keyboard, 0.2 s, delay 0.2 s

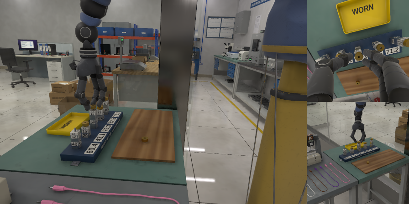R -237 241 711, 0 100 0, 39 0 92, 27, tips 0 -26 176, 15 24 178, -15 24 178. Base. Camera 373, 1 31 95, 100 -3 0

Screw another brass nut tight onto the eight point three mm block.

> d1 f1 q22
